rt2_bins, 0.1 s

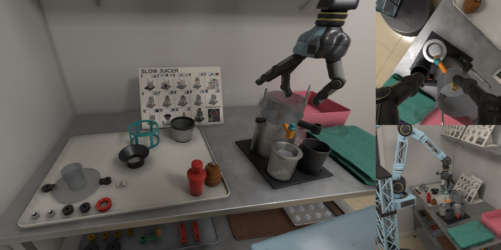R 487 -136 305, 2 0 -100, 87 48 2, 54, tips 0 -39 176, 30 124 157, 0 38 178, -30 123 159. Camera 83 333 500, 83 -24 -51, -28 -96 1

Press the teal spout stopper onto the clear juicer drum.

0 133 125 133 129 127 108 129 128 126 128 128 128 128 128 131 127 128 128 128
